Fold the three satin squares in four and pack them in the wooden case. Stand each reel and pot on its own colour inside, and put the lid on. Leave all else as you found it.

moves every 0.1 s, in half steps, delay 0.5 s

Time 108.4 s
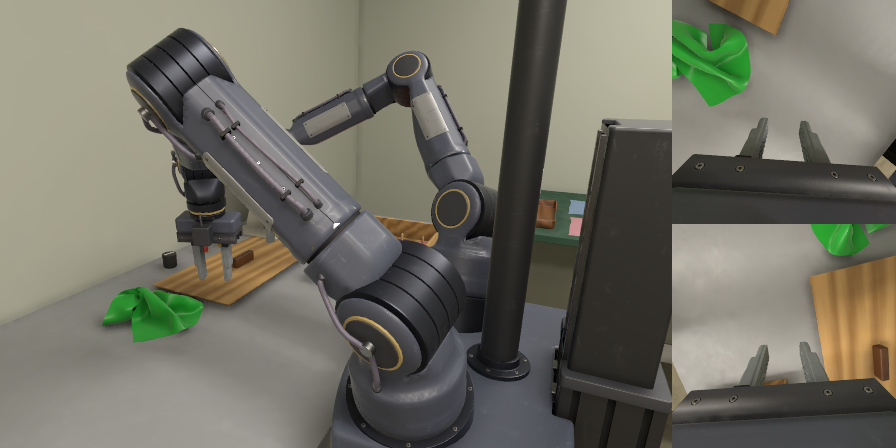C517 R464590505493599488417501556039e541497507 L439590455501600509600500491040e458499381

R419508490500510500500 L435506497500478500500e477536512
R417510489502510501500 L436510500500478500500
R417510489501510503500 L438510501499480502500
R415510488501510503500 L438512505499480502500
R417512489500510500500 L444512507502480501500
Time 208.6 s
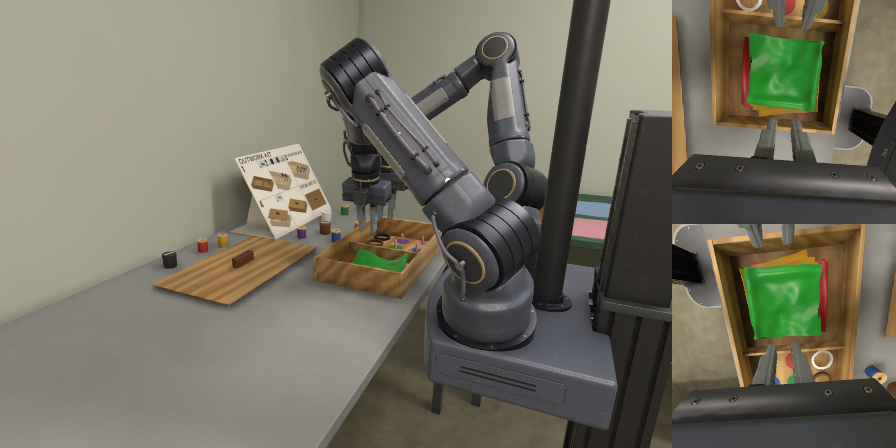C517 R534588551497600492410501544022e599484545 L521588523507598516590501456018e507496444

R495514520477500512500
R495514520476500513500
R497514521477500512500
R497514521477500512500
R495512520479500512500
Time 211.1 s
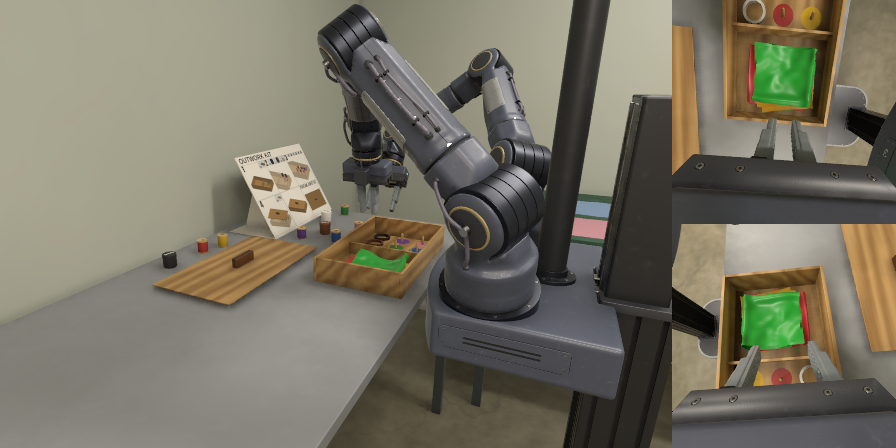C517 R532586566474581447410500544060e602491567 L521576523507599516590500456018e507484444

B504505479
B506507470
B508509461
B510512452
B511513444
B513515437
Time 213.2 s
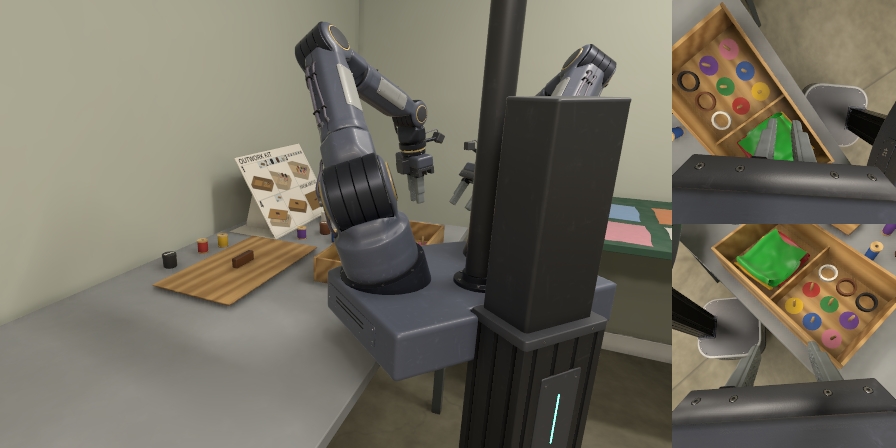C517 R594586573445581478463500593060e647491526 L558575549516599507537500407018e494484500

B508510459
B506508469
R497496497 L497498497 B504505478
B503503488
hold
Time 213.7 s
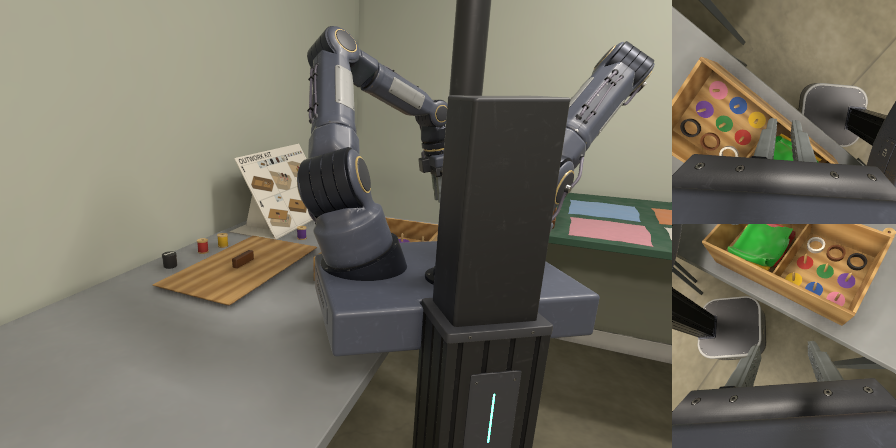C517 R614586566442581492487500599060e654491507 L573575551517599503513501401018e499484519

hold
hold
hold
L480498504500492500540
L459498512499484502540
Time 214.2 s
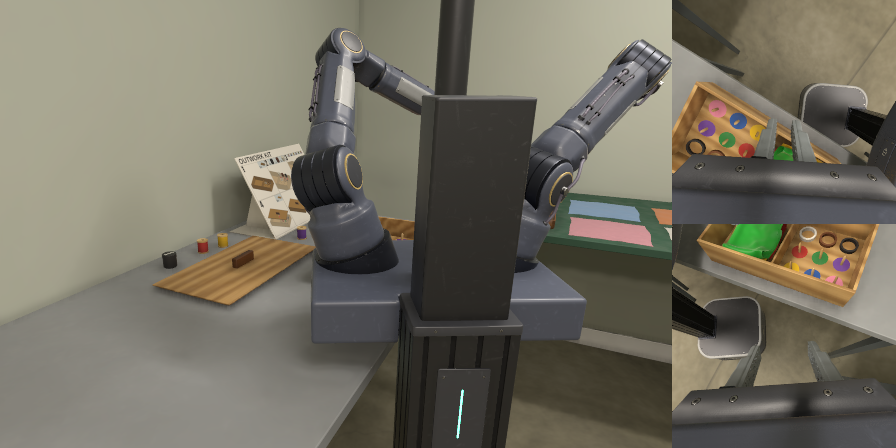C517 R622585561441581498497500600060e656491499 L579575551517599501503501400018e502484526

L433500522499474502540
L415500527499468502540
L404500527497464501533
L403502524497462503500
L404502522497462503500
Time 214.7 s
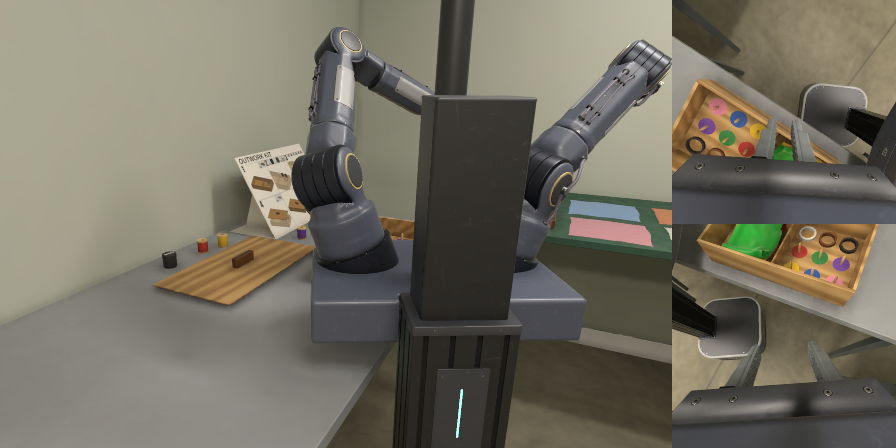C517 R622585561441581498497500600060e656491499 L577575552517599501506500400018e501484526

L405502521498462504500
L403504520498462504500
L404504518498464504500
L403504515499464502500
L401504514499462502500
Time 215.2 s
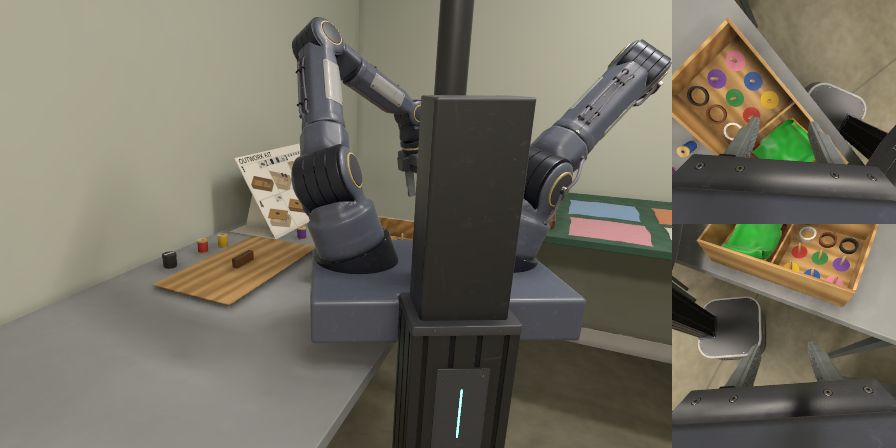C517 R622585561441581498497500600060e656491499 L555576558514599504535499406062e489479521

L403506511497462503500
L405506512497464503500
L403506511498464504500
L402506508498464504500
L403506506498464504500
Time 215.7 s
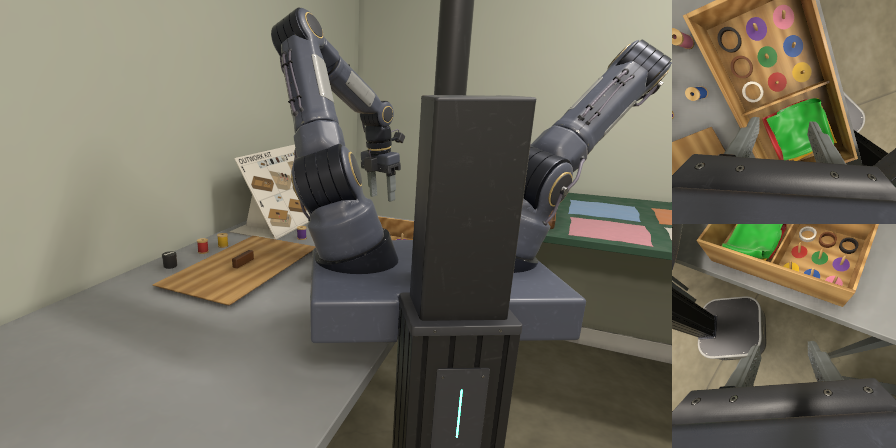C517 R622585561441581498497500600060e656491499 L531577563510599507564499423062e479475514

L403506506498462504500
L407506506499464502500
L405506505497464501500
L404506503497464501500
L404508498497466501500e472508489
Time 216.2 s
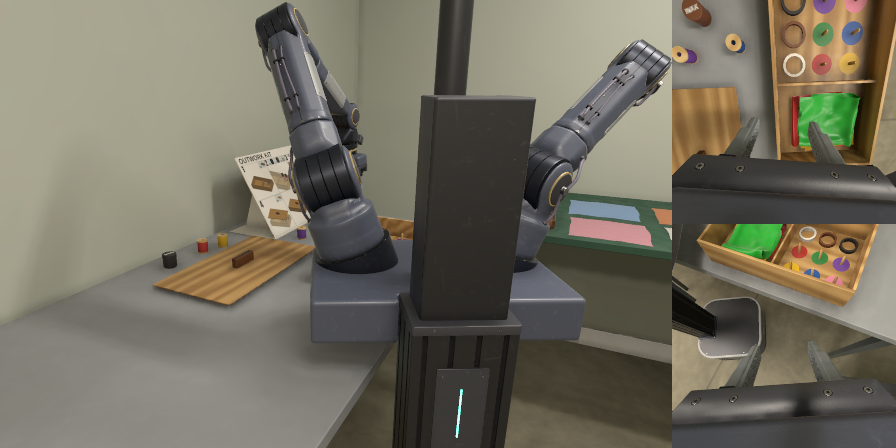C517 R622585561441581498497500600060e656491499 L506579566506600507586499448062e471474508

L404508494497466501500e470508489
L399510489497466501500e474506490
L398510487498466499500
L396512482498466499500
L397512480498466499500
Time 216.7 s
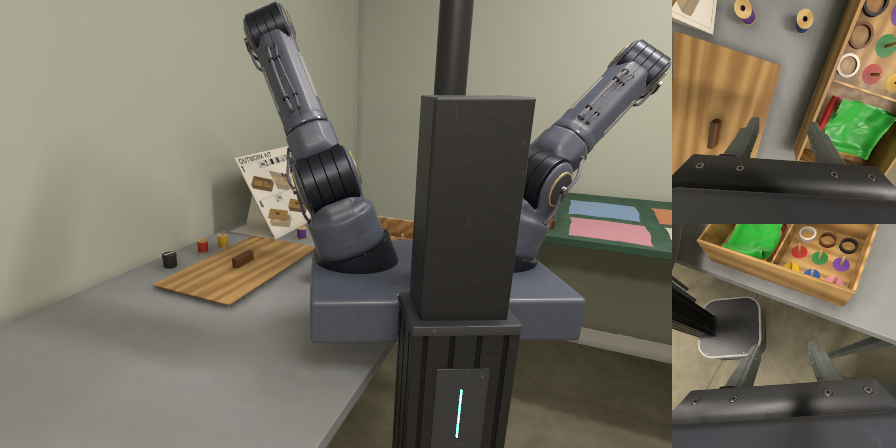C517 R622585561441581498497500600060e656491499 L481581568502600506598499479062e465474505

L398514478497466501500
L396516477497466501500
L397518475498466499500
L397518475498466499500
L399520476497466501500
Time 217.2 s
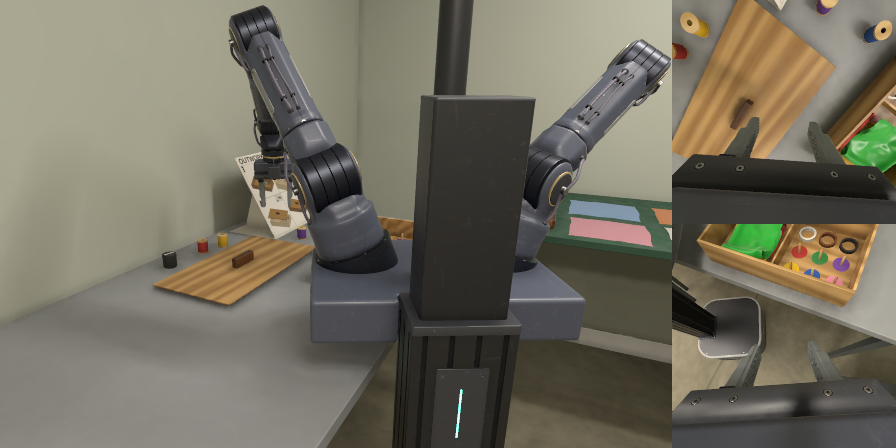C517 R622585561441581498497500600060e656491499 L455584565501600504600499509062e458475502

L400520479497466501500
L400522479497466501500
L403524480498466499500
L406528484500468500500
L406532488500470500500
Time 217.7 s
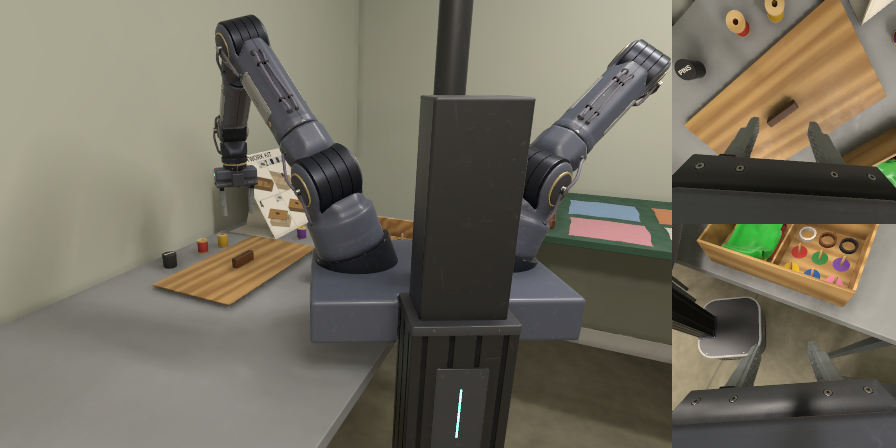C517 R621585561441581498497500600060e656491499 L429588559501600502592499539062e452479501

L409538492499474502500
L413548493499476502500
L421552495500478500500
L434548496502482501500
L454536499502488501500
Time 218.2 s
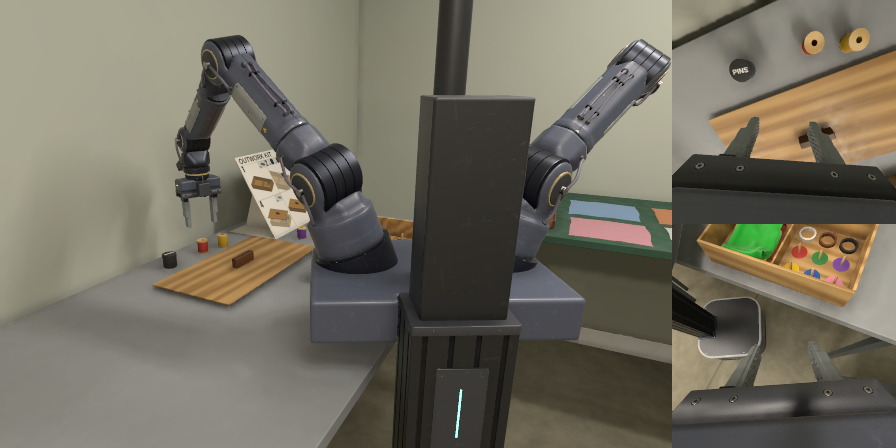C517 R621585561441581498497500600060e656491499 L404595555500600500577499564062e443488504

L477518498
hold
hold
hold
L501498498
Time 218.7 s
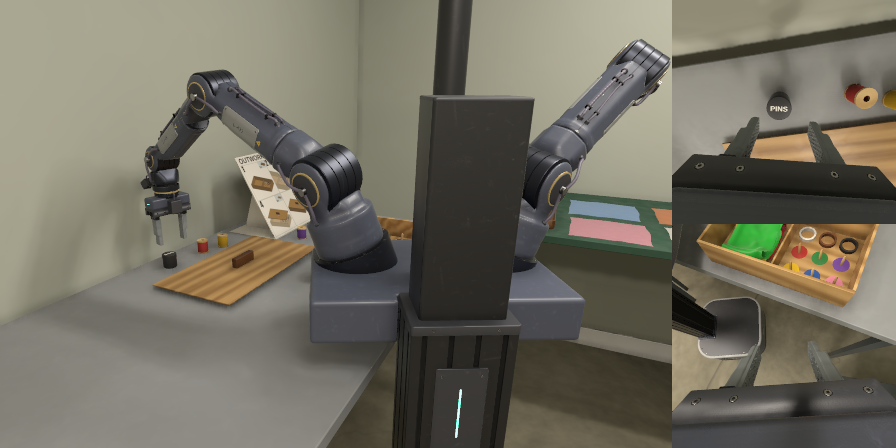C517 R621585561441581498497500600060e656491499 L384607554500600500563500578062e433505509

hold
L503498499
hold
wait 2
L501506498500500500494
L501512498
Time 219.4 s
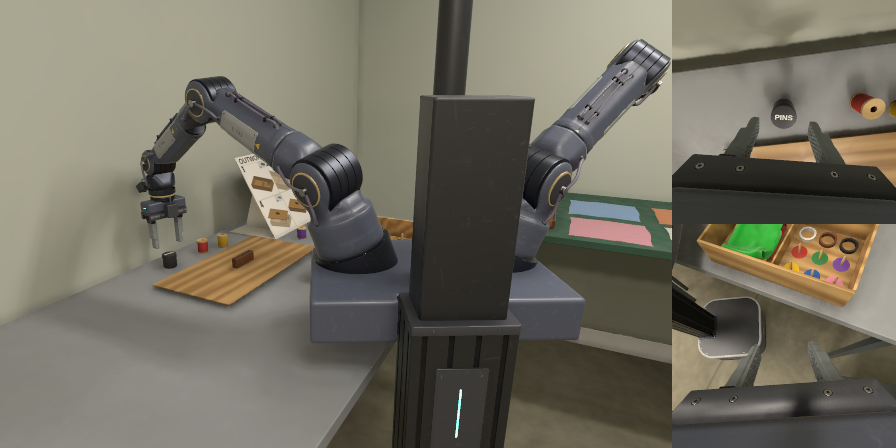C517 R621585561441581498497500600060e656491499 L382609554500600500562500579062e432508510

L501522498
L501528498
L501532498
L498530499499500502496
L499530497
L501532498
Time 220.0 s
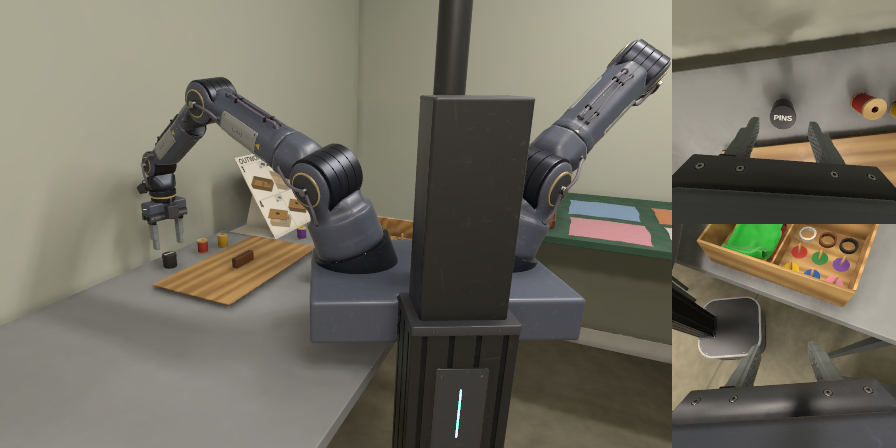C517 R621585561441581498497500600060e656491499 L382610554500600500562500578062e432509510

L499524497
L501518498
L499508497
L501502498
hold
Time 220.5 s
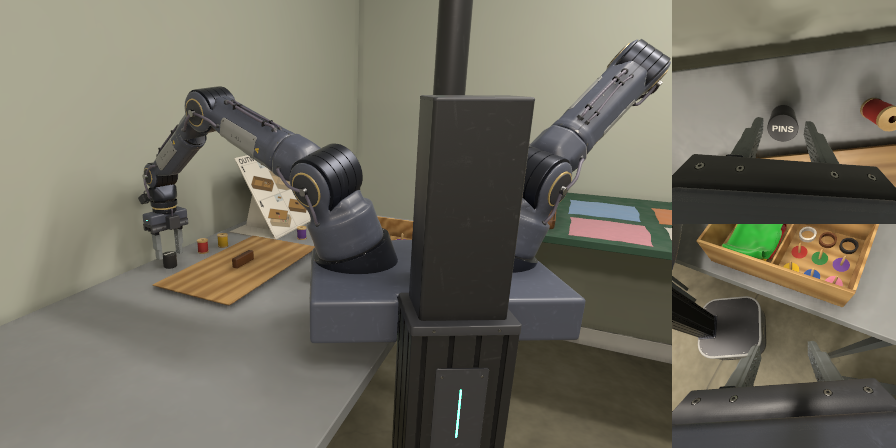C517 R621585561441581498497500600060e656491499 L382618554500600499562501578052e430514512

hold
L501498498502500501494
hold
hold
hold
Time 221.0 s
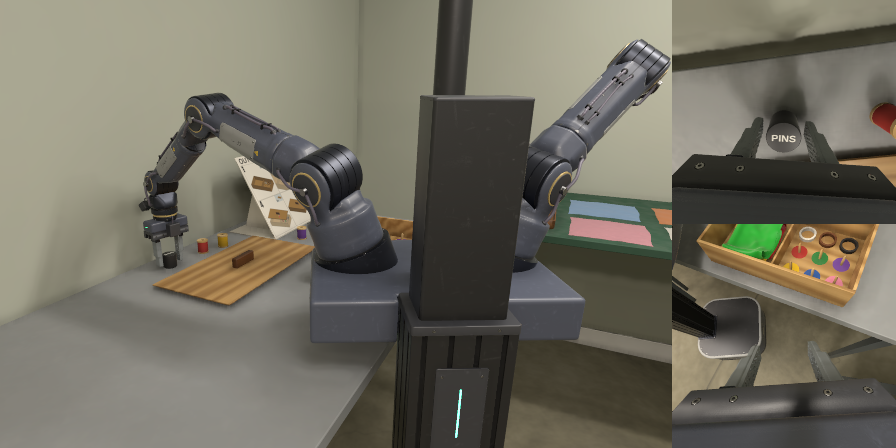C517 R621585561441581498497500600060e656491499 L382622554500600499562501579052e430517513

L501498498500500500494
hold
L501498498500500500494
hold
hold
hold
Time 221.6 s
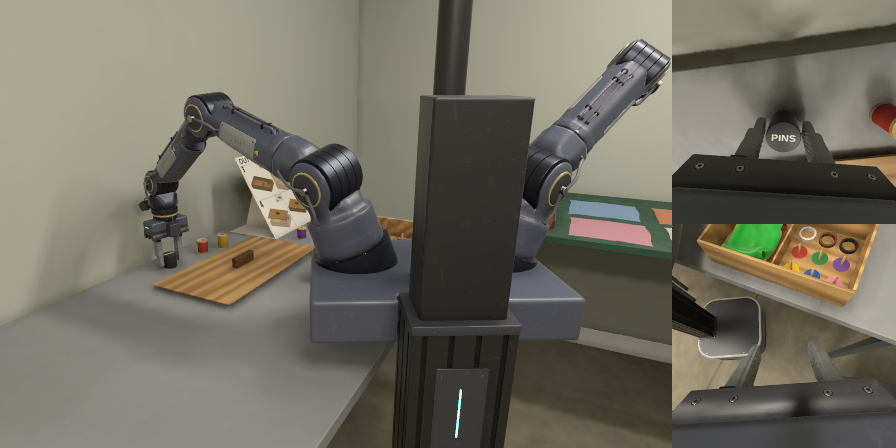C517 R621585561441581498497500600060e656491499 L382622554499600500562500579046e430516512

L501498498500500500494
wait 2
L501486498
L503472499
L506454501
L509446500501502498500
L513446499
L516454503501504498500
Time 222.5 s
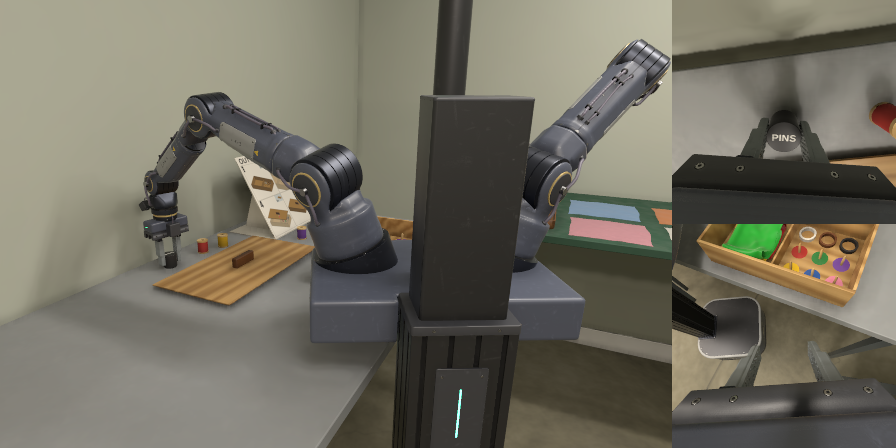C517 R621585561441581498497500600060e656491499 L382622554500600500562500579038e430516512

L526466505498506499500
L533472509500508500500
L547474513500510500500
L560474518500510500500
L573476522500510500500e528464502
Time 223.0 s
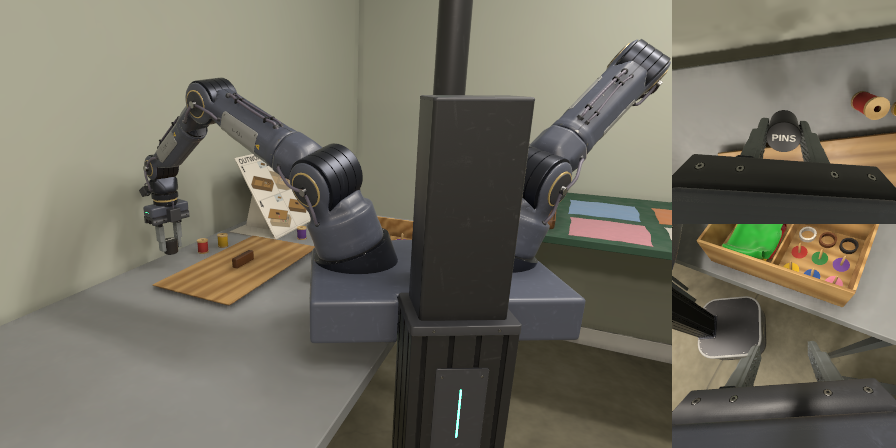C517 R621585561441581498497500600060e656491499 L384611554500600501563500578038e432509510

L582478526500510500500
L590478530500510500500
L599480534500510500500
L603482534499510497500
L607482535501512498500
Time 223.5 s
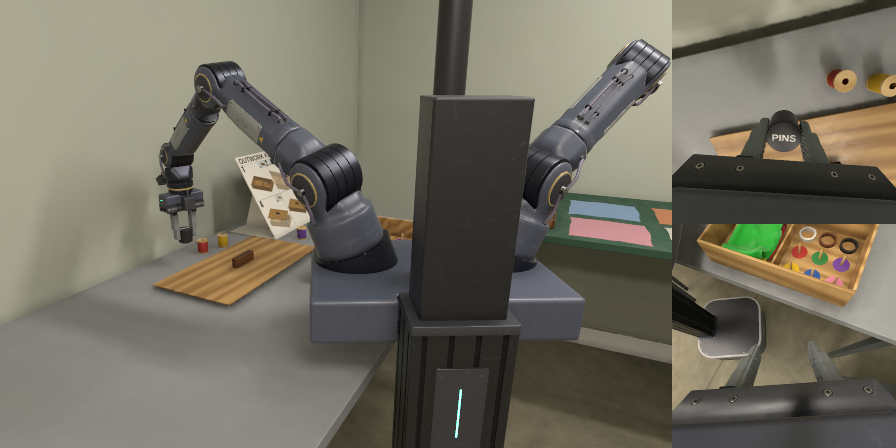C517 R621585561441581498497500600060e656491499 L396604558500600500569500573038e437500510

L607486535500510500500
L607488535500510500500
L607490535500510500500
L604490536500510500500
L601494535501510498500
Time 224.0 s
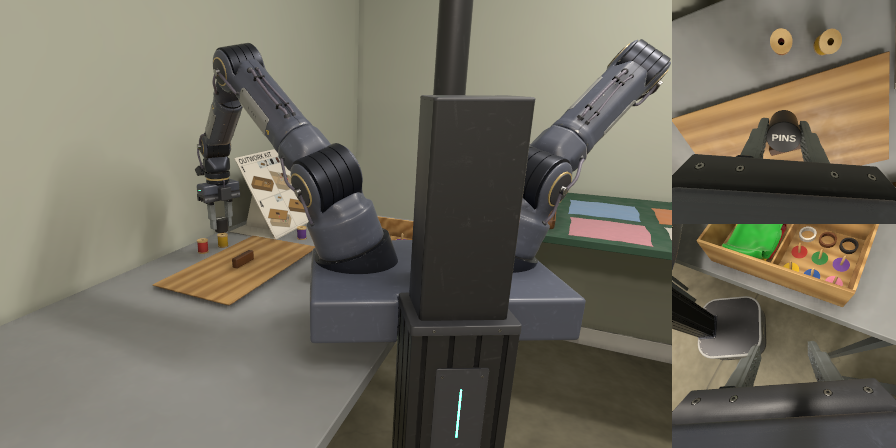C517 R621585561441581498497500600060e656491499 L420599567501600500575500566038e447491512

L595496532501510498500
L593498531500510500500
L595498532500510500500
L598498536500508500500
L603498538501508498500
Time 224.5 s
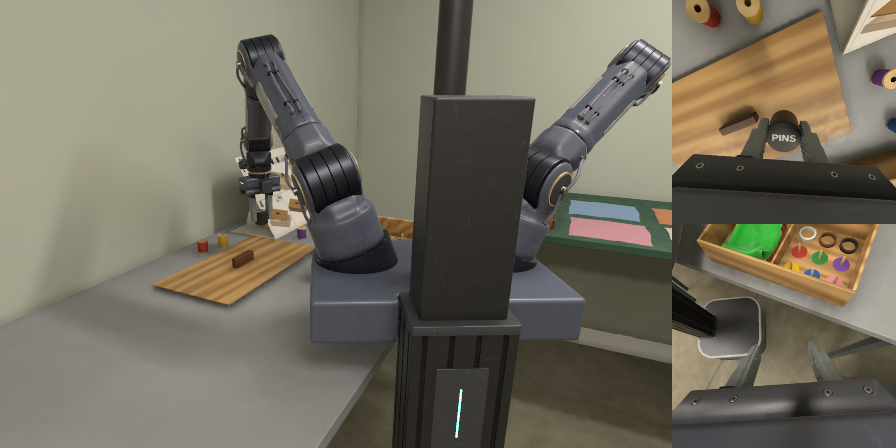C517 R621585561441581498497500600060e656491499 L448597577500600500581500559038e459487518

L607500540501508498500
L610500539500508500500e550522534
L608500538502508501500
L608500538502508501500
L607500540501508498500
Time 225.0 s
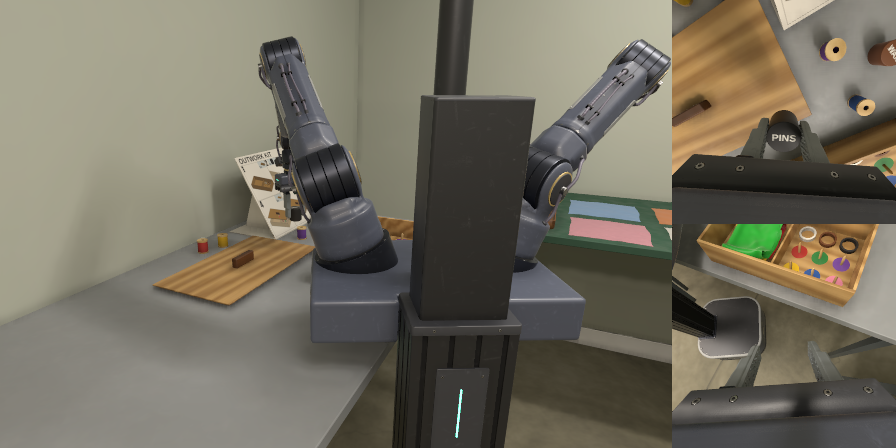C517 R622585561441581498497500600060e656491499 L472597586500600500585500552038e469487524

L603500538501508498500
L595502537500508500500
L594502536500508500500
L586502533500508500500
L575502528503508499500
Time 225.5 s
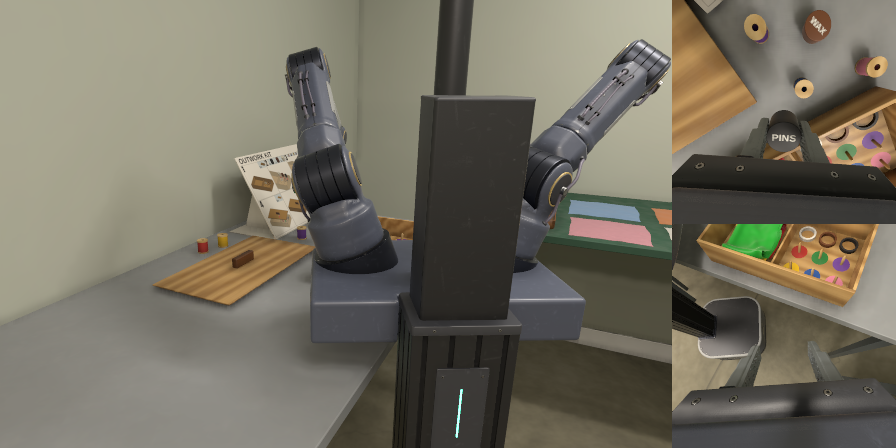C517 R622585561441581498497500600060e656491499 L501597597500600500589500546038e484492533

L566502523503508499500
L556502521501508498500
L544504515500508500500
L530506511500508500500
L521512507
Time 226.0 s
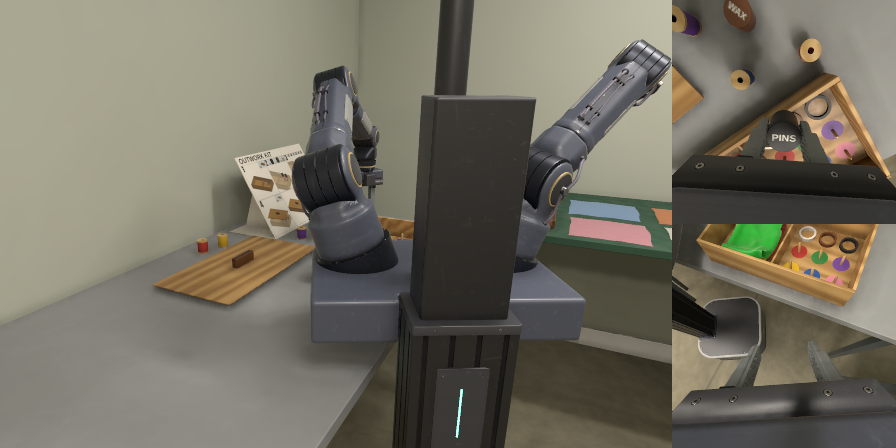C517 R622585561441581498497500600060e656491499 L525598606500600500592500539038e499502540

L514520504
L510532502
L508538501
L504536502
L500526500
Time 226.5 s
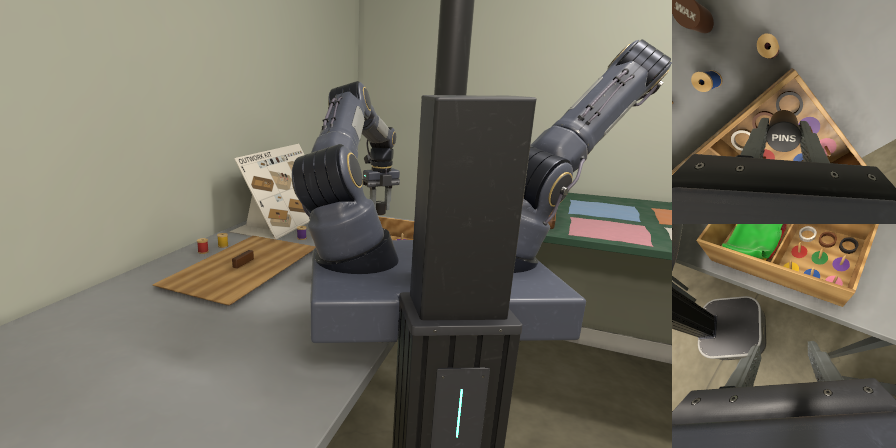C517 R622585561441581498497500600060e656491499 L537599611500600500594500533038e508511543

L498512499
L499502497
hold
hold
hold
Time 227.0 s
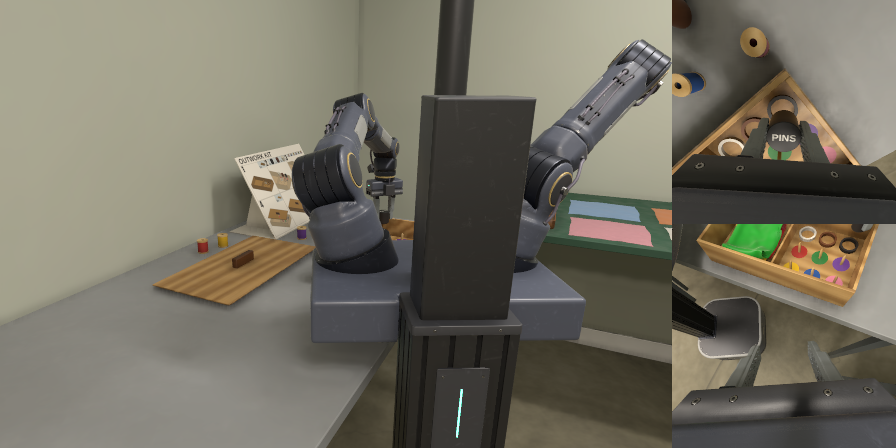C517 R622585561441581498497500600060e656491499 L540608612500600500594500533038e511518545

hold
L497498497
L495498496
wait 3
L499504497
L499510497
L497518497
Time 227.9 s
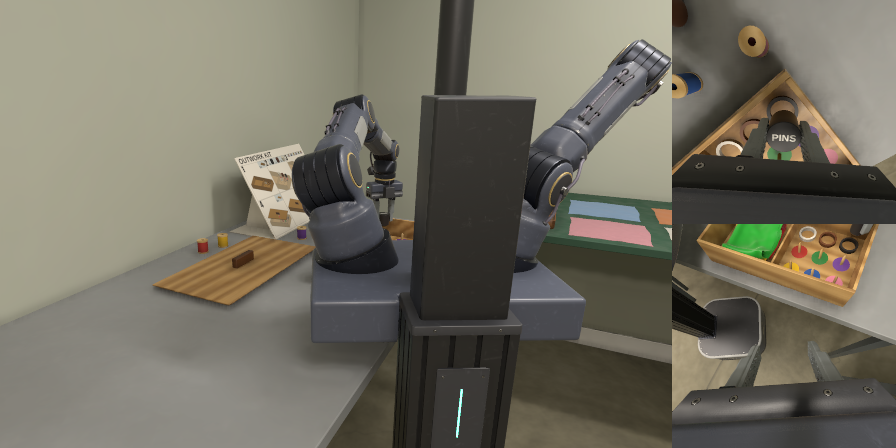C517 R622585561441581498497500600060e656491499 L540609612500600500595500533038e511519545

L497522497
L497526497
L499526497
L499520497
L496514498
hold
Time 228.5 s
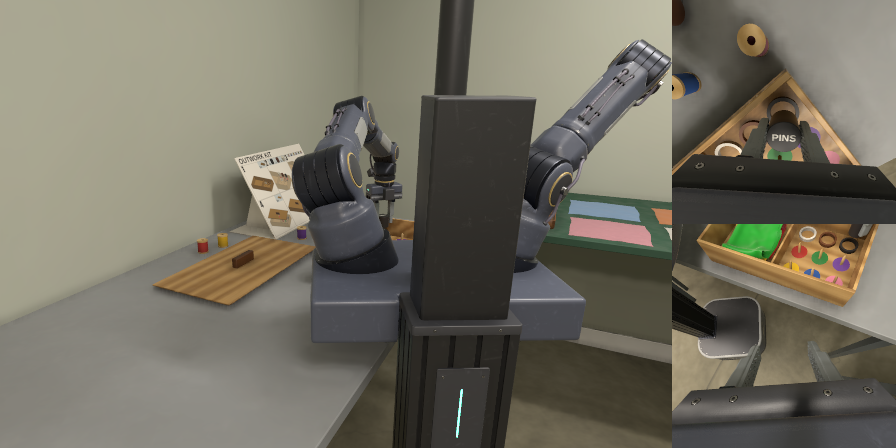C517 R622585561441581498497500600060e656491499 L540611612500600500595500533038e511520546

hold
L499498497
hold
L499498497500502500500
L499500497
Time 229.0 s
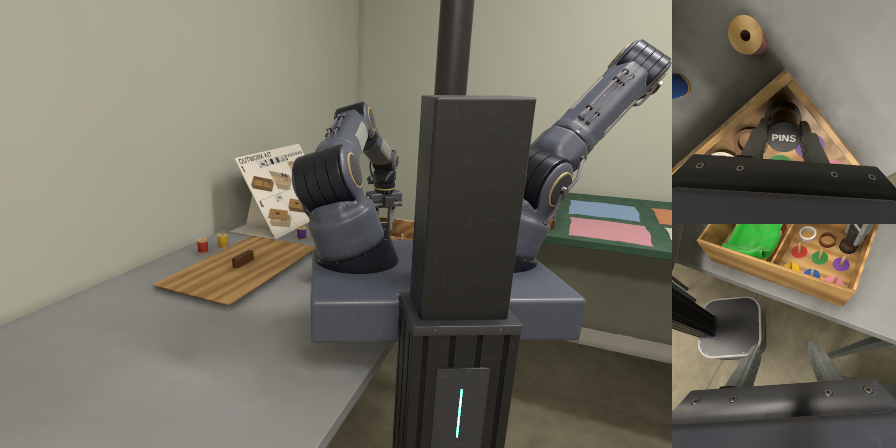C517 R622585561441581498497500600060e656491499 L540617612500600500595500533038e512524547

L499504497
L499506497
L499506497
L498504499
L496504498
L497504497
L499506497
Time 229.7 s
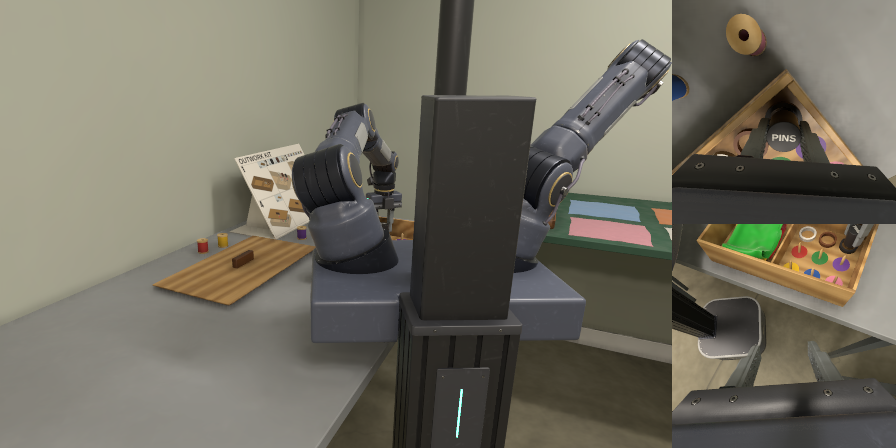C517 R622585561441581498497500600060e656491499 L540618612500600500595500532038e512524547

L499506497
L499504497
L499504497
hold
L499498497
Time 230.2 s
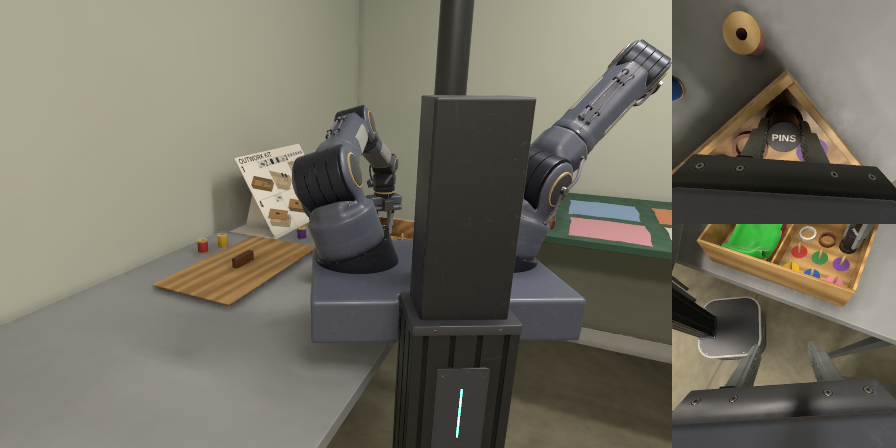C517 R622585561441581498497500600060e656491499 L540620612500600500595500532038e512526547

hold
hold
hold
hold
hold
L499498497500500500510
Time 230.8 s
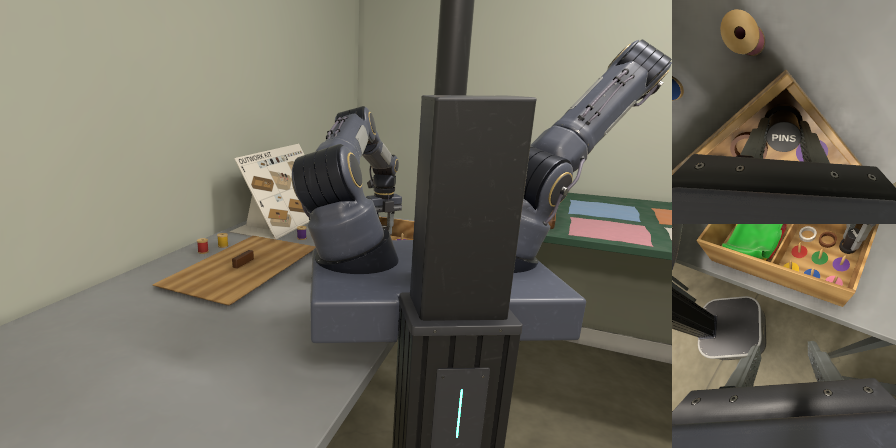C517 R622585561441581498497500600060e656491499 L540620612500600500595500532038e512526547

L499498497500500500508
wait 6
L497488497
L497476497
L498462499
L498456499
L499452497
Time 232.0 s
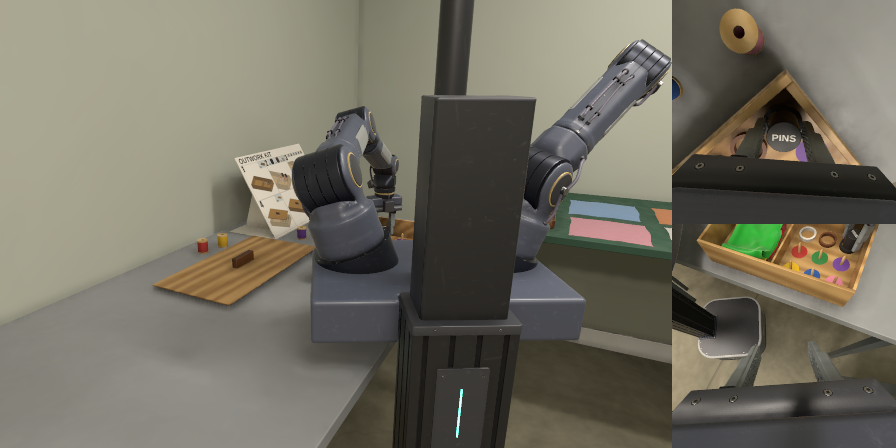C517 R622585561441581498497500600060e656491499 L540620612500600500595500532046e512526547

L497450497
L495450496502498501500
L488452492502496501500
L464452482500494500500
L440456473498492499500
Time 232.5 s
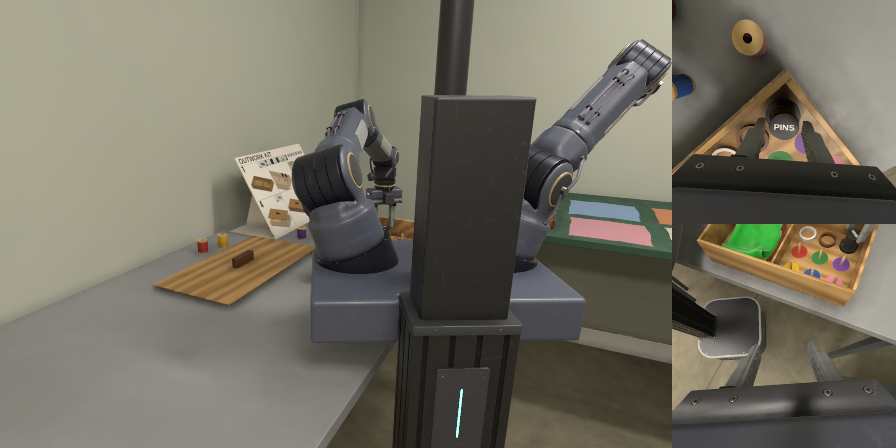C517 R622585561441581498497500600060e656491499 L540613612500600500595500532046e512522546

L422468469500490500500
L422486469500490500500
L415496470500490500500
L408500469500490500500
L402500469500488500500
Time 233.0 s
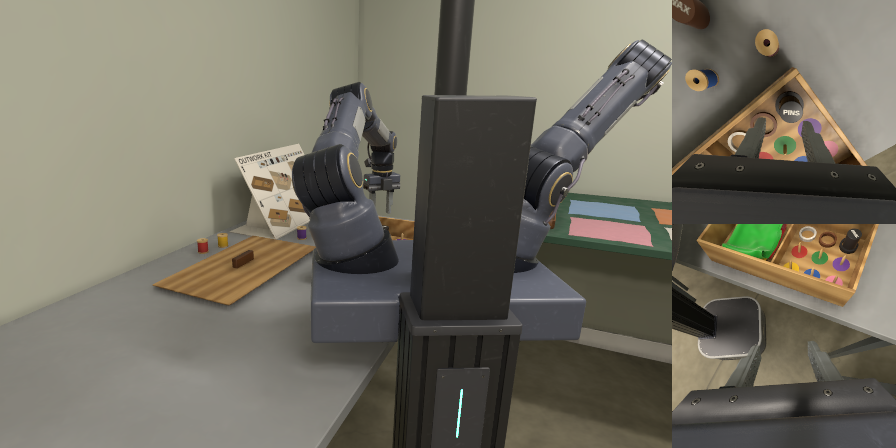C517 R622585561441581498497500600060e656491499 L535601610500600500594500535046e509512543

L402498469500488500500
L393500469498488499500
L391500470498490499500
L388500471500490500500
L385500468500490500500
